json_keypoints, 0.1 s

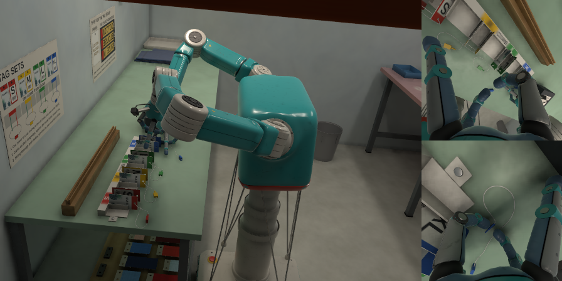R 419 -133 3, -1 -1 -100, -99 -14 1, 12, tips 0 -13 111, 97 0 108, 0 13 111, -97 0 108. L 434 125 186, 20 -18 -96, 98 -1 21, 12, tips 0 13 111, 95 0 110, 0 -13 111, -96 0 109. Base. Camera 227 1302 788, 0 -89 -46, -100 -5 8
{"right": {"points": [420.3, -131.9, 123.4, 435.2, -130.4, 3.2, 403.2, -135.0, 3.6], "thumb": [0.0, -13.0, 111.0], "index": [96.7, 0.0, 108.1], "middle": [0.0, 12.8, 110.8], "ring": [-96.5, 0.0, 108.1]}, "left": {"points": [409.7, 146.4, 301.6, 450.1, 125.1, 189.4, 418.5, 125.5, 182.6], "thumb": [0.0, 13.1, 111.1], "index": [94.9, 0.0, 109.8], "middle": [0.0, -12.7, 111.4], "ring": [-96.2, 0.0, 108.6]}, "base": [0.0, 0.0, 0.000]}

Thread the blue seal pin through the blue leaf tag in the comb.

{"right": {"points": [420.7, -134.0, 122.5, 435.9, -132.5, 2.3, 403.2, -137.2, 2.7], "thumb": [0.0, -12.6, 111.1], "index": [96.7, 0.0, 108.4], "middle": [0.0, 13.1, 111.3], "ring": [-96.7, 0.0, 107.6]}, "left": {"points": [409.6, 146.1, 301.7, 450.0, 124.9, 189.5, 418.4, 125.3, 182.7], "thumb": [0.0, 13.7, 111.3], "index": [97.1, 0.0, 108.4], "middle": [0.0, -12.6, 111.4], "ring": [-96.7, 0.0, 108.0]}, "base": [0.2, 0.0, 0.000]}
